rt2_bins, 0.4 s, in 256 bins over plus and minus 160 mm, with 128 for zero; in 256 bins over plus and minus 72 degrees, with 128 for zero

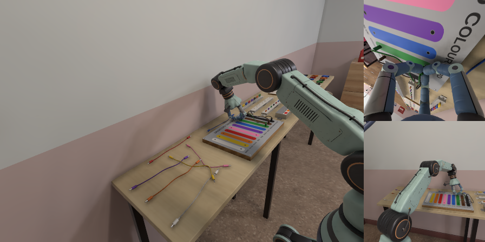R 502 -307 34, -37 -28 -89, 89 -38 -25, 4, tips 0 -11 133, 5 3 131, -10 8 133. Base. Camera 53 584 495, 66 -62 -42, -72 -69 -9

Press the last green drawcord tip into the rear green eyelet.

0 128 128 128 128 128 128 217 128 122 128 135 132 129 124 129 128 128 128 128
